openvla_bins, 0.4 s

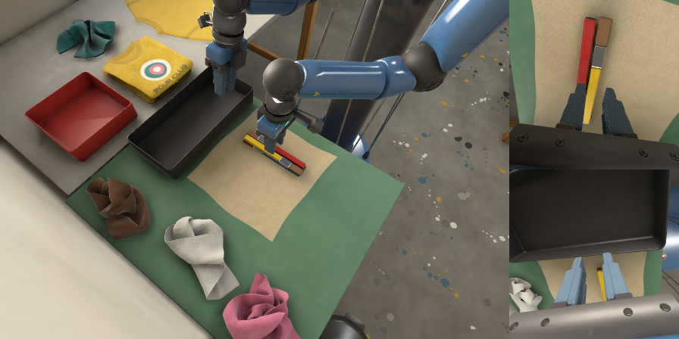R -77 -213 754, -13 61 78, 60 -58 55, 26. L 50 -66 750, -2 47 88, -61 70 -38, 26. Base. Camera 1503, 1 -47 -88

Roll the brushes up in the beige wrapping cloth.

128 119 111 128 128 128 71 129 119 111 128 128 128 71 128 128 128
